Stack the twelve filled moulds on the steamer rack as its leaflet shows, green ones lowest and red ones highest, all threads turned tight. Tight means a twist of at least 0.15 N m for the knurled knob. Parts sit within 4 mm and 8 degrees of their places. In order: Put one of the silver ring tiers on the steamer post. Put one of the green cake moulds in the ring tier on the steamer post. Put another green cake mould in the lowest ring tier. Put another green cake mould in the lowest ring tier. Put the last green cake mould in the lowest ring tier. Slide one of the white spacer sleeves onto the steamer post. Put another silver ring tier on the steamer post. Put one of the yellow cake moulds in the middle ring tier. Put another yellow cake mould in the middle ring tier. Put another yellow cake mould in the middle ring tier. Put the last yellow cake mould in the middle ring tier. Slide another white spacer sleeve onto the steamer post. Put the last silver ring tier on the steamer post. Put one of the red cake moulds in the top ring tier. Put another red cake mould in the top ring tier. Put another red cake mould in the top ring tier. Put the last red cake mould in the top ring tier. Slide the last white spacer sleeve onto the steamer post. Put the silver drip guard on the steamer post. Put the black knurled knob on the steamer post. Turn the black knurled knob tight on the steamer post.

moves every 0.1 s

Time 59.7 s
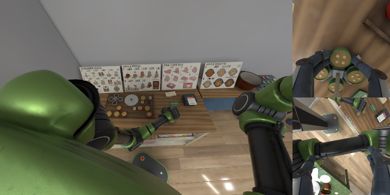C555 R574553252500600500555500583126t500425646i512574647m488574647e597578291 L543721347501600500456500590049t500533645i512467647m488467647e479656283 E533554

hold
Lm500499500
hold
Lt500501500
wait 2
L500493499
L498485500
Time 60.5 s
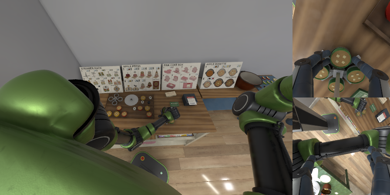C555 R574553252500600500555500583126t500425646i512574647m488574647e597578291 L543720347501600500456500590053t500535645i512466647m488466647e479656283 E533554

L489473503500502500500
L476466508500503501500t500496500i500504500m500504500
L459470514500504501500t500495500i500505500m500505500
L445480519500505501500i500505500m500505500
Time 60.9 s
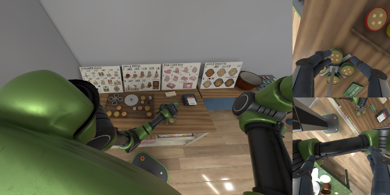C555 R574553252500600500555500583126t500425646i512574647m488574647e597578291 L537711349500600500458500591048t500533645i512468647m488468647e474657282 E533554

L436491522500505500500t500495500i500505500m500505500
L432498523501505500500t500496500i500505500m500505500
L431502523501504500500t500498500i500502500m500502500
L431503524501504500500t500494499i500505499m500505499
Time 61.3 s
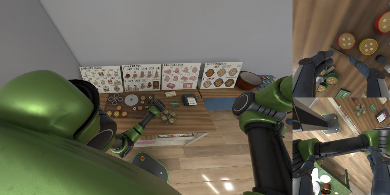C555 R574553252500600500555500583126t500425646i512574647m488574647e597578291 L517709357500600500463500593038t500528645i512473647m488473647e465659276 E533554

L431504523501503500500t500498500i500502500m500502500
L432503523501503501500t500494499i500505499m500506499
L432503523501503501500t500501500i500499500m500499500
L432503523501503501500
